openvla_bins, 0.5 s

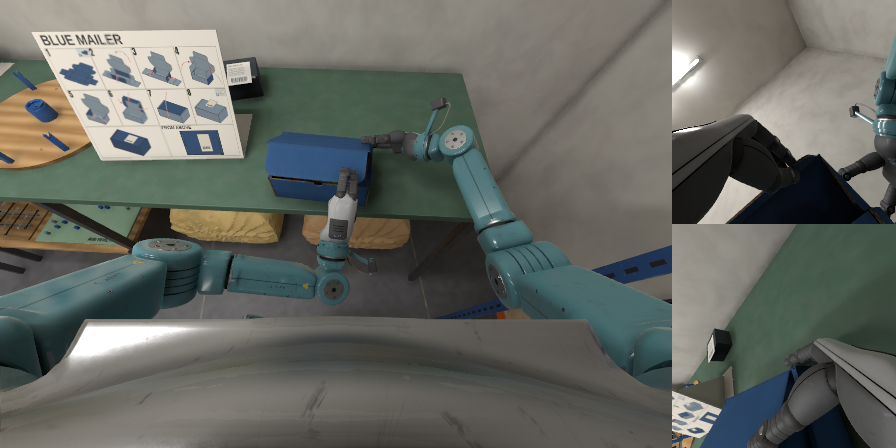R 75 -213 630, -100 -2 9, 9 -31 95, 96, tips 16 -12 123, 21 106 124, 4 107 126. L 28 -97 509, 13 -84 53, -1 54 84, 2, tips 15 -36 125, 21 -52 126, 5 -52 124. Base. Head 0 63. Camera 1367, 0 -45 -89

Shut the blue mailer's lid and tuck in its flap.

127 128 128 128 128 128 255 128 128 128 128 128 128 128 128 127 129 133 148 95 125 129 102 128 145 127 128 107 126 127 110 129 128 128 128 128 128
